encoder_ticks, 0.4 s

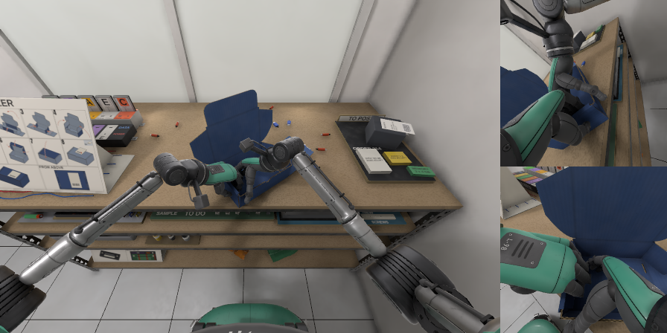R joints 33 15 -36 95 45 -77 31, 469 33 861, -38 39 -84, 90 35 -24, 96, tips 15 -19 119, 21 113 120, 4 114 121, -12 114 117, -28 111 98. L joints 27 40 -39 114 53 -58 -10, 448 58 865, 7 -12 -99, -57 81 -14, 7, tips 16 -40 121, 21 -62 124, 4 -63 124, -12 -62 121, -28 -64 110. Torso joints 281. Base. Head 0 42. Camera 121 0 1335, 68 0 -73, 0 -100 0
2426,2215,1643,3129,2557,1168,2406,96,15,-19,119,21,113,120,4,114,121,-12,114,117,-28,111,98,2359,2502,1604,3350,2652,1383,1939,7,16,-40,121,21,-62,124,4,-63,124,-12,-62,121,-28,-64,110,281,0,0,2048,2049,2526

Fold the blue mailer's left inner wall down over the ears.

2432,2223,1652,3134,2569,1156,2403,96,15,-20,119,21,101,126,4,101,125,-12,103,122,-28,97,106,2322,2522,1624,3350,2704,1465,1871,0,19,-64,109,20,-44,117,4,-55,121,-12,-58,119,-28,-62,110,281,0,0,2048,2048,2526
